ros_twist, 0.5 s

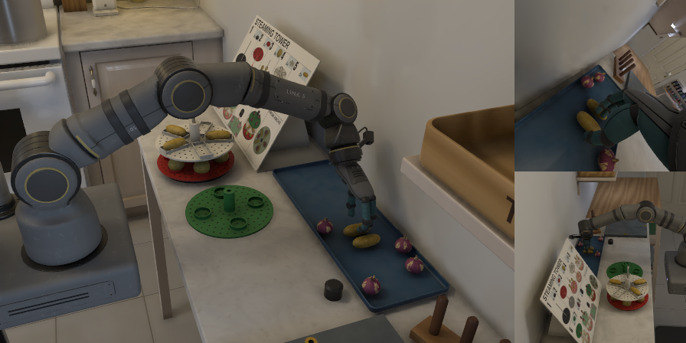R 608 -104 39, -1 0 -100, 0 -100 0, 36, tips 13 15 105, 18 64 105, 4 65 105. Base. Camera 145 -779 639, 29 80 -53, 94 -34 1

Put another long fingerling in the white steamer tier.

twist: {linear: {x: -0.001, y: -0.001, z: -0.020}, angular: {x: 0.00, y: 0.00, z: 0.00}}
gripper: {position: 0.018}
thumb: {thumb_x: 0.000, thumb_y: 0.012, thumb_z: 0.000}
index: {index_x: 0.000, index_y: -0.013, index_z: 0.000}
middle: {middle_x: 0.000, middle_y: -0.011, middle_z: 0.002}
cmd_vel: {linear: {x: 0.000, y: 0.000}, angular: {z: 0.000}}
